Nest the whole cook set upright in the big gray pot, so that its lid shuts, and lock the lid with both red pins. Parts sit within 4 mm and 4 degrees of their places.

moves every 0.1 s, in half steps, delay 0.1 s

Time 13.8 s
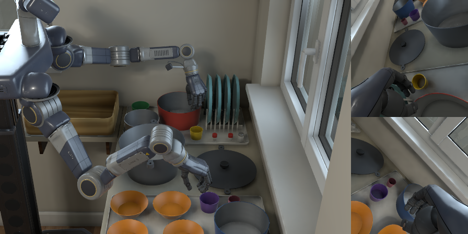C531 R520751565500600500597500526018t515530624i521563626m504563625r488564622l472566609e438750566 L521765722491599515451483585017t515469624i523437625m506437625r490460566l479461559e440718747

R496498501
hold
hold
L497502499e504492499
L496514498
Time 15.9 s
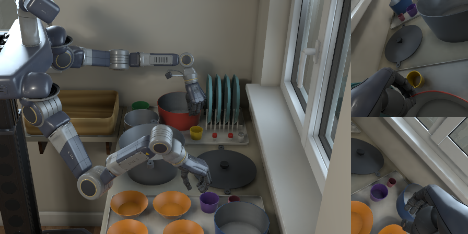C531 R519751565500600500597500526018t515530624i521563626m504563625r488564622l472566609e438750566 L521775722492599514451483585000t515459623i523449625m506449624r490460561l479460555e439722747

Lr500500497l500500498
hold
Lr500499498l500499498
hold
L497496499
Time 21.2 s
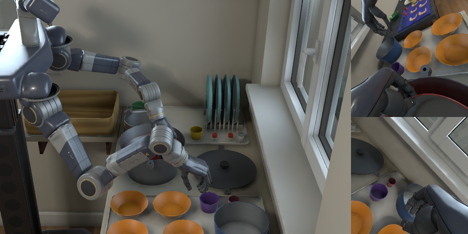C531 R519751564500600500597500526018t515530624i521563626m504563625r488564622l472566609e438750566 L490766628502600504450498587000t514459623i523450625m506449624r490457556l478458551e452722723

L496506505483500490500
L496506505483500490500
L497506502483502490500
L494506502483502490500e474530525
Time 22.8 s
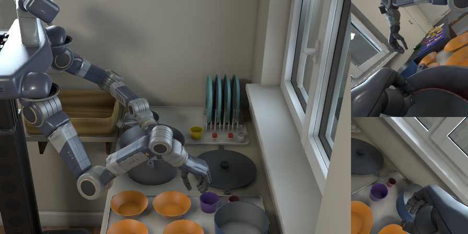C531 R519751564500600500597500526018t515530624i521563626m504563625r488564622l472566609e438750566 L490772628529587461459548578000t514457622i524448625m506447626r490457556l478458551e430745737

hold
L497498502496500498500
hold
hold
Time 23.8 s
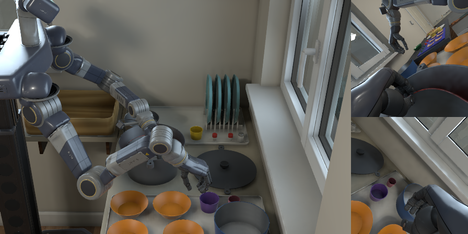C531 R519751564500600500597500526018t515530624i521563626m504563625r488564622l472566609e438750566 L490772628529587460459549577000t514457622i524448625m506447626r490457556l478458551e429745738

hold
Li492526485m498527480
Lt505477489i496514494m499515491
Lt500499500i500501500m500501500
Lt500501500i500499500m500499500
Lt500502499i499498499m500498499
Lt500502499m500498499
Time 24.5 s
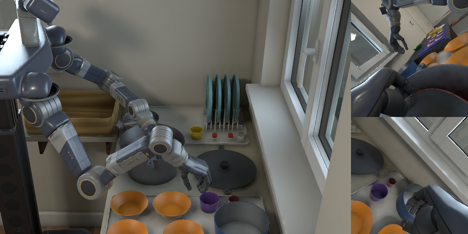C531 R519751564500600500597500526018t515530624i521563626m504563625r488564622l472566609e438750566 L490772628530587460459549577000t514459623i525446626m506444627r490457556l478458551e429745738

L498498501500500500500
Lt500500501i500499500
Li500498501m500499500r500500501l500500501
Lt501501501i500498500r500502504l500502503
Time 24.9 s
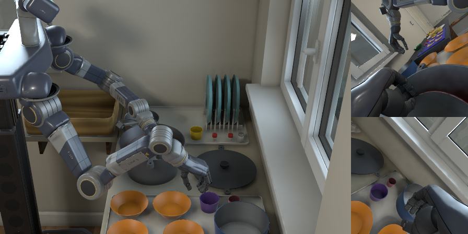C531 R519751564500600500597500526018t515530624i521563626m504563625r488564622l472566609e438750566 L490772628529587460459549577002t514461623i524445625m506443626r490457556l478458551e429745738

Lt501502501i500499500m500500499r500501503l501502505
L496490501r500502506l500501503
L495474503t500502501r500500504l501502503
L495464506501500502500r500500504l501501503
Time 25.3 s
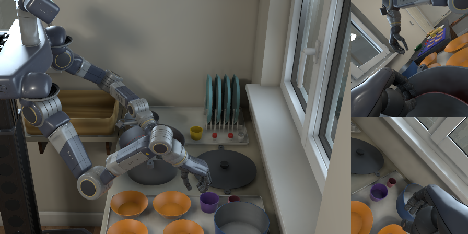C531 R519751564500600500597500526018t515530624i521563626m504563625r488564622l472566609e438750566 L490770628530587460459549577005t515463624i524443625m506443625r490459562l478460555e429745738

L494460509504500502500r500500502l501501504
L492460517509500506500r500500502l500500502
L489462527515500512500r500500502l500500502
L488462535518498516500
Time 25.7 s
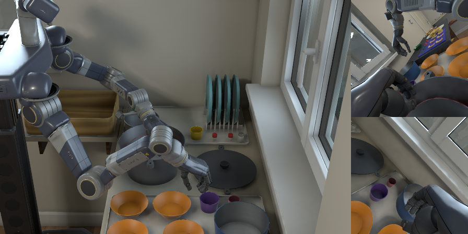C531 R519751564500600500597500526018t515530624i521563626m504563625r488564622l472566609e438750566 L488763631526590464458544579006t515463624i524443625m506443625r490459565l479461559e432741739

L484460540522498519500r500501501e535434520
L484458540523500520500
L486462536522500519500
L487468531519500514500t500506500i500494500m500494500
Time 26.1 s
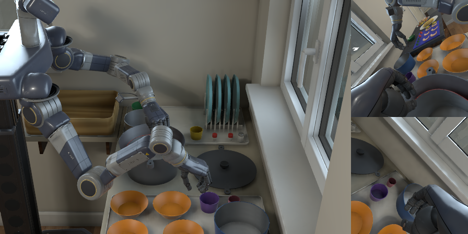C531 R519751564500600500597500526018t515530624i521563626m504563625r488564622l472566609e438750566 L485753641512598482452522585006t515463624i524443625m506443625r490460566l479461560e440725744

L490476524514500510500
L494484516509500506500
hold
L498498504501500502500
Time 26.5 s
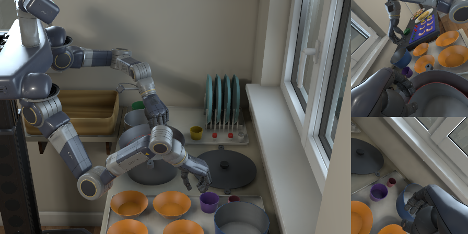C531 R519751564500600500597500526018t515530624i521563626m504563625r488564622l472566609e438750566 L484750644507599489451513586017t514469624i524437625m506437625r490460566l479461560e442720744

hold
hold
B499498502
B496494510
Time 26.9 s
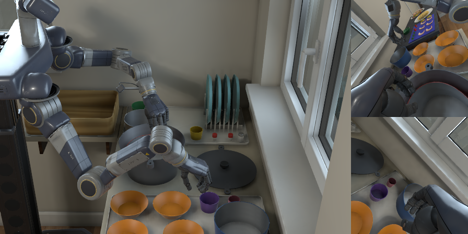C531 R519751564500600500597500526018t515530624i521563626m504563625r488564622l472566609e438750566 L483750645506599489451512586017t515469624i524437625m506437625r490460566l479461560e442720744

B493488520
B489481531
B485474541
L497498495 B482468550
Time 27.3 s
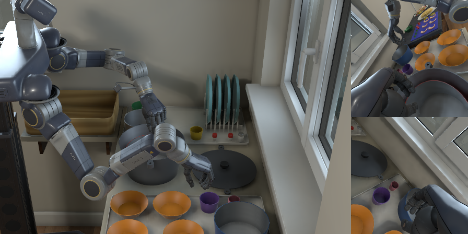C531 R523751571500600500594500534018t515530624i521563626m504563625r488564622l472566609e441750564 L480750647507599490443512581017t515469624i524437625m506437625r490460566l479461560e429720742

B480463557
B478459564
B476455570
B475453575
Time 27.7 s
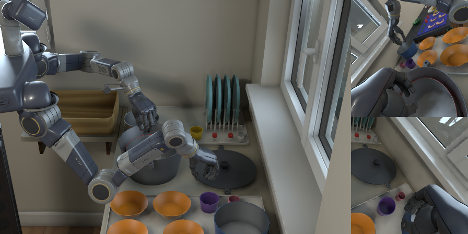C531 R526751580500600500587500549018t515530624i521563626m504563625r488564622l472566609e446750561 L472750649509599491431512571017t515469624i524437625m506437625r490460566l479461560e410720736

B474451578
B474450579
B474449578
B475451577
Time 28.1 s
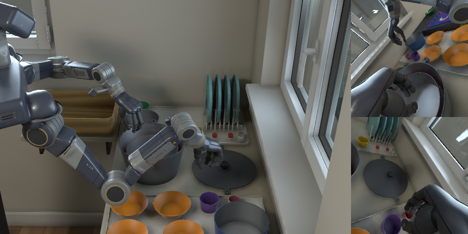C531 R529751598500600500571500570018t515530624i521563626m504563625r488564622l472566609e458750559 L458750650511599494414513550017t515469624i524437625m506437625r490460566l479461560e372720715

B475453574
B476456570
B478459564
B481464557
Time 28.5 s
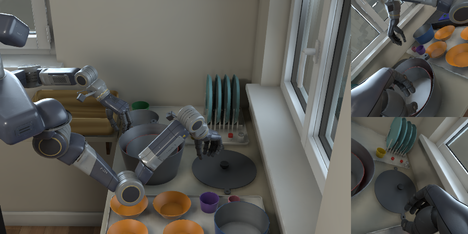C531 R528751613500600500554500584018t515530624i521563626m504563625r488564622l472566609e467750559 L448750648512599497406512530017t515469624i524437625m506437625r490460566l479461560e350720694

B484470548
B486476539
B489482530
B493488520
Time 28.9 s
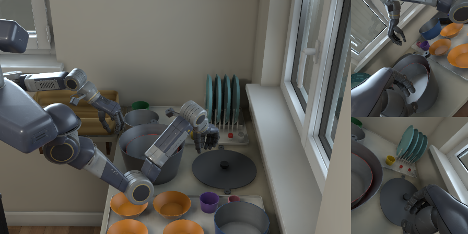C531 R527751621500600500543500590018t515530624i521563626m504563625r488564622l472566609e473750560 L442750646512599498402512518017t515469624i524437625m506437625r490460566l479461560e339720679

B497494509
hold
hold
hold
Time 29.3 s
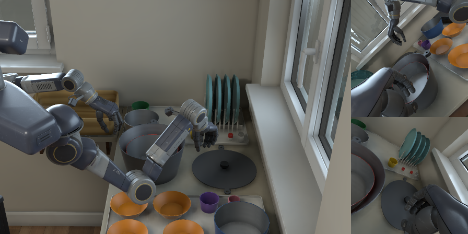C531 R526751623500600500542500591018t515530624i521563626m504563625r488564622l472566609e473750561 L442750646512599498402512517017t515469624i524437625m506437625r490460566l479461560e338720677

hold
hold
hold
hold
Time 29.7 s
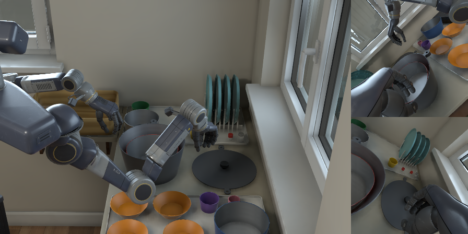C531 R526751623500600500542500591018t515530624i521563626m504563625r488564622l472566609e473750560 L441750646512599498402512517017t515469624i524437625m506437625r490460566l479461560e338720677

hold
Ri500501500
Rt500493502i501510502m500505502r500497498
Rt500478502i501525502m500518503r501484487l503491496
Rt500466500i502534500m501532502r502476468l507477482
Rt500466497i502531496m502535498r502483457l507473463
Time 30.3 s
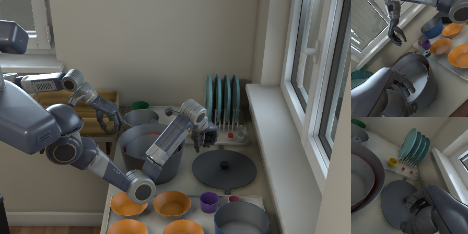C531 R526751623500600500542500591047t515516626i522581628m504575628r488552613l475559606e473750560 L442750646512599498402512517017t515469624i524437625m506437625r490460566l479461560e338720677

Rm502525497r501494462l501485459
Rr500500481l501498474
Rr500499494l500502489
Rr500500498l501500498
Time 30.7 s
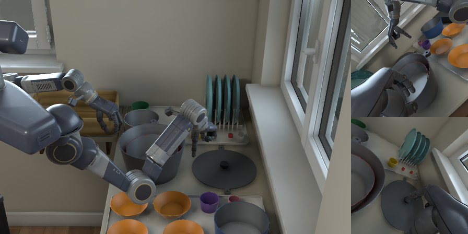C531 R526751623500600500542500591096t515488623i523601626m506606625r490540570l478539563e473750560 L442750646512599498402512517017t515469624i524437625m506437625r490460566l479461560e338720677

R502500492500498500500t500506501i500496500m500493500r500501496l501500497 L492498503500496500500
R514506474497494499500t500511501i500491500m500488500 L483500514498488501500
R527512455496490501500t500515501m500488500 L473500528499478503500
R539518440494484502500t500512500i501496498m500488500 L464500536499470503500
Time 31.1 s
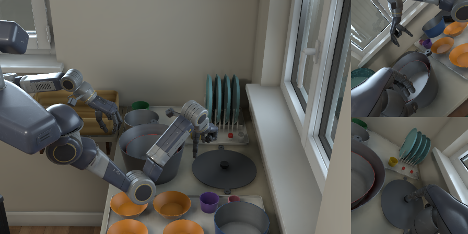C531 R528752620500600499540501592088t515494624i523596627m506599625r490540566l479539560e474750559 L440750647512599498402512513017t515469624i524437625m506437625r490460566l479461560e336720677

R547522430494482502500t500512500i501494499m500488500 L459500542499466506500
R550524425493480500500t500513500i500490500m500488500 L457500546499464506500e466494499
R550524425491480501500t500512500i500489500m500488500 L456500549499464506500e461492500
R550522425491480501500t500511500i500489500m500488500 L455502548498464504500e466494496
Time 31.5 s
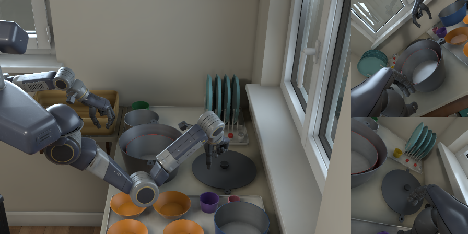C531 R539758604499600493526507596055t515513624i524584626m506582625r490540566l479539560e479745552 L431750658508600500402508484017t515469624i524437625m506437625r490460566l479461560e326720677

R550522425493480500500t500509500i500489500m500488500 L455502548498464504500
R550524425493480500500t500509500i500488500m500488500 L455500548499464506500
R549522426491482501500t500509500i500488500m500495500 L457500546499464506500
R544520434493484500500t500503500i500494500m500495500 L457500546499464506500
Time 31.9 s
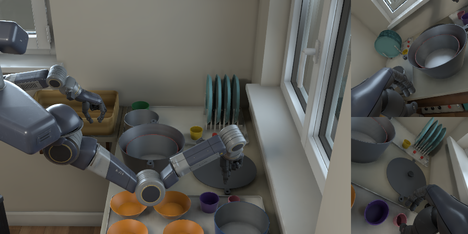C531 R551763587499599487511513599029t515524625i524570626m506567625r490540566l479539560e485737546 L421751669505600500409505458017t515469624i524437625m506437625r490460566l479461560e319719676

R537516444496486501500t500504500i500495500 L457500546499464506500
R526512456496488501500t501508498i499495499m500495499l500500499 L460500544499466506500e483490500
R516508470496492501500t500501500i500498500m500499500l500501500 L464500539499470503500e484490498
R507502486t500501500l501500500 L471500529499478503500
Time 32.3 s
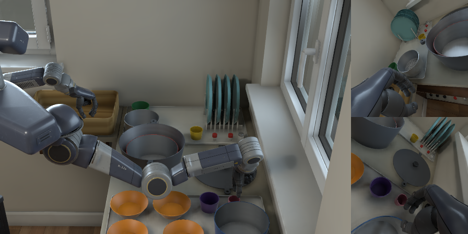C531 R558767576499599484501516599018t515530624i524563626m506563625r490540566l479539560e489730544 L413751678501600500422501438017t515469624i524437625m506437625r490460566l479461560e316719675

Rt500498501l501500500 L479500519499486503500
hold
L497500502500498500500
hold
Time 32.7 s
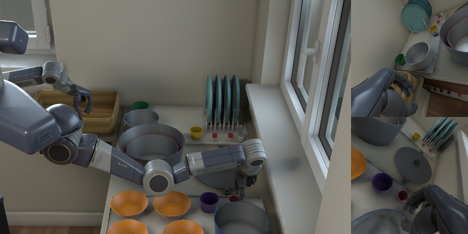C531 R559767574500599483500517599018t515530625i524563626m506563625r490540566l479539559e490728544 L409751682500600500430500429017t515469624i524437625m506437625r490460566l479461560e314718675

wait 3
R496498501
hold
hold
R496512501
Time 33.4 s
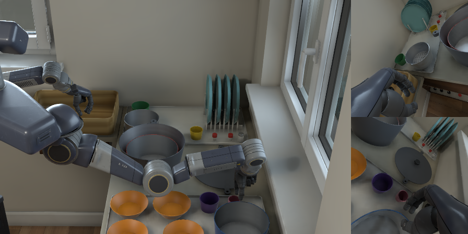C531 R559767575500599483500517599018t515530625i524563626m506563625r490540566l479539559e490728544 L409751682500600500430500429017t515469624i524437625m506437625r490460566l479461560e314718675

R494528502499500498500
R494532502
R496526501t500505500i500495500m500496500
R496524498t500506500i500494500m500495500
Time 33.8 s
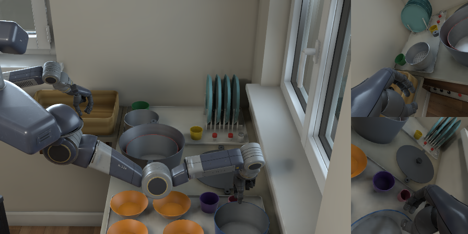C531 R558773575500598482500518598017t515530625i524563626m506563625r490540566l479539559e488731544 L409751682500600500430500429017t515469624i524437625m506437625r490460566l479461560e314718675

R496522498t500506500i500493500m500495500
R497514499t500506500i500493500m500495500
Rt500505500i500493500m500495500
Rt500505500m500494500
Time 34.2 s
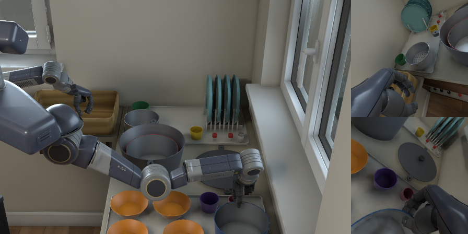C531 R558777575500598482500518598002t515538625i524554626m506556626r490540566l479539559e488732545 L409751682500600500430500429017t515469624i524437625m506437625r490460566l479461560e314718675

Rt500502499m500499499
Rt502521491i497489495m500492495r500500499l500500499
Rt505538478i494480490m499484489r500500497l500500497
Rt508547466i492474484m498478485
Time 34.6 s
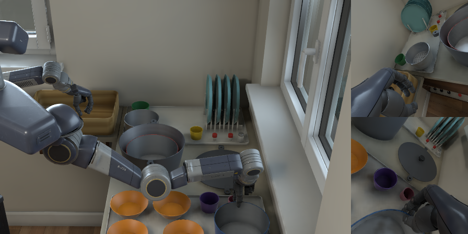C531 R558777575500598482500518598000t515541624i525552626m506553624r490540565l479539559e488732545 L409751682500600500430500429017t515469624i524437625m506437625r490460566l479461560e314718675

Rt508546468m498479486r500500497l501500497
Ri492473485r500500497
Rl501501498
R497494499t509545468r500500497l500500498
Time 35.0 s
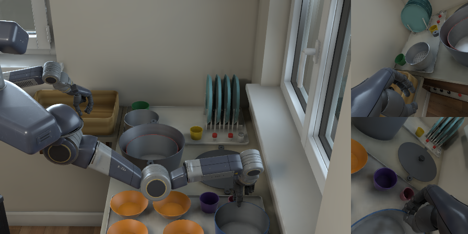C531 R558777575500598483500517598000t515542624i524552626m506552624r490540561l479540555e488732544 L409751682500600500430500429017t515469624i524437625m506437625r490460566l479461560e314718675

hold
Rr500501497l500500498
hold
hold
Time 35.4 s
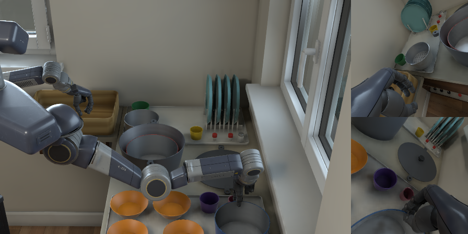C531 R558777575500598483500517598000t515542624i524552626m506552624r490541558l479540553e488732545 L409751682500600500430500429017t515469624i524437625m506437625r490460566l479461560e314718675

R497474499494500499500i492473484r500501498l500501499
R495450503492500498500
R488428515490508500500
R477412527488520501500t509546467i492474485r500502499l500501499
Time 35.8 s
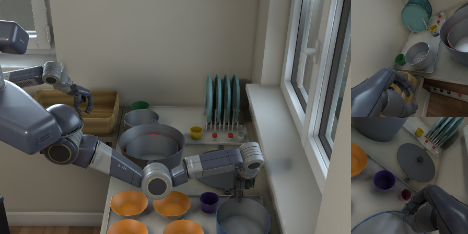C531 R558771575500598479501521598000t514541624i524550625m506553624r490541556l478541552e488731545 L410751682500600500430500429017t515469624i524437625m506437625r490460566l479461560e314718675

R471404539491530501500
R465406545496534501500
R463410549497536499500
R462414550498538501500e506486523
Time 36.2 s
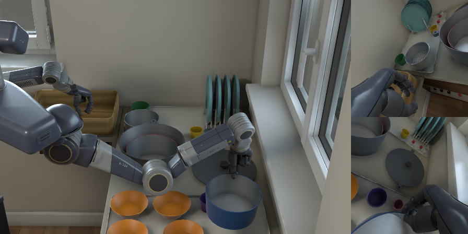C531 R551748586494597476526525593000t514541624i524550625m506553624r490543556l478542551e489730549 L409751682500600500430500429017t515469624i524437625m506437625r490460566l479461560e314718675

R459422554498538501500
R456432559498538501500
R450444565498538501500
R446458570498538501500
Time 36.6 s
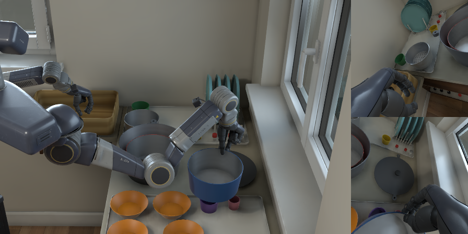C531 R542734599487597478551525582000t514541624i524550625m506553624r490543556l478542551e489728556 L409751682500600500430500429017t515469624i524437625m506437625r490460566l479461560e314718675

R442472575498538501500
R440482579498538501500
R438490583498536501500
R436496584498536501500
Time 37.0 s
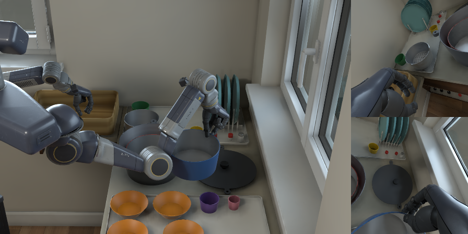C531 R529730616482597483572525564000t514541624i524550625m506553624r490543556l478542551e486729568 L409751683500600500430500429017t515469624i524437625m506437625r490460566l479461560e314718675

R435498585498536501500t511546467m498479487
R435500585498536501500
R436504584499538503500
R437510582499538503500
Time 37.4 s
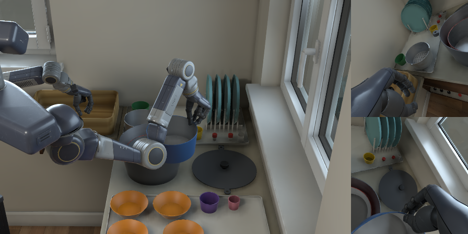C531 R517731633478597487585526545000t514541624i524550625m506553624r490543556l478542551e481729578 L409751683500600500430500429017t515469624i524437625m506437625r490460566l479461560e314718675

R441514576500534500500
R448514569500530500500
R458510552499524503500e476486536 L498498497
R470506537499518503500
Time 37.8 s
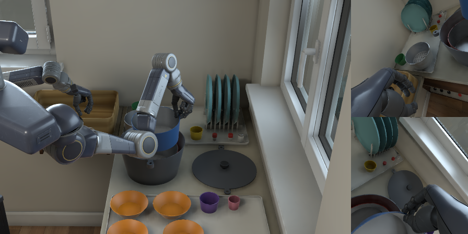C531 R504734651475597493594526521000t514541624i524550625m506553624r490543556l478542551e472728592 L409751683500600500430500429017t515469624i524437625m506437625r490460566l479461560e314718675

R485504517500510500500
R495500503
R499498496501500502500
R499496496
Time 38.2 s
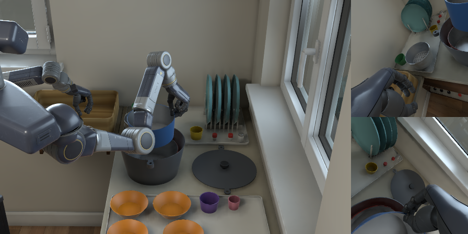C531 R502735654475597495595525517000t514541624i524550625m506553624r490543556l478542551e471727593 L409751682500600500430500429017t515469624i524437625m506437625r490460566l479461560e314718675

R499500498499500503500
R497514509494500502500
R495534518490500500500
R495562511493500497500
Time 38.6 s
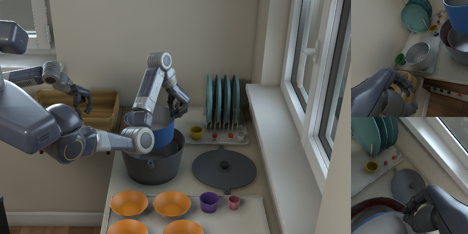C531 R501739656475596491595526516000t514541624i524550625m506553624r490543556l478542551e470727595 L409751682500600500430500429017t515469624i524437625m506437625r490460566l479461560e314718675

R497582502
R498582497501500497500
R497570495502500496500
R495554496503500493500
